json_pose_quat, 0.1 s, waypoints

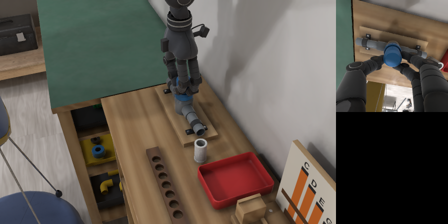R 594 -313 888, 0 1 -100, -11 -99 -1, 22, tips 0 -25 176, 15 29 178, -15 10 173. Camera 153 -949 1466, 40 64 -66, 83 -55 -3
{"arm": {"position": [0.594, -0.313, 0.888], "rotation": [0.006, -0.998, 0.056, 0.002], "gripper": 0.022, "thumb": [0.000, -0.025, 0.176], "index": [0.015, 0.029, 0.178], "middle": [-0.015, 0.010, 0.173]}}

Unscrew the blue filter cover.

{"arm": {"position": [0.599, -0.320, 0.888], "rotation": [0.001, -0.991, -0.131, 0.000], "gripper": 0.006, "thumb": [0.000, -0.004, 0.169], "index": [0.015, 0.009, 0.172], "middle": [-0.015, 0.011, 0.173]}}
